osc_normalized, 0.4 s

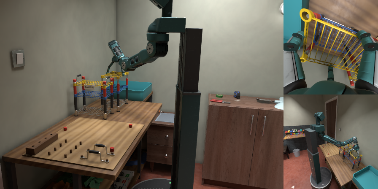R 346 -523 279, -1 0 -100, 43 90 0, 148, tips 0 -80 153, 72 42 152, -74 43 151. Base. Camera 228 1478 603, -4 -97 -24, -100 4 2

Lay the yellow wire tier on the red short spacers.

[0.003, -0.007, -0.179, -0.014, 0.012, 0.002, -0.83, 0.003, -0.091, -0.013, 0.116, 0.051, -0.009, -0.125, 0.076, 0.008, 0.000, 0.000, 0.000]
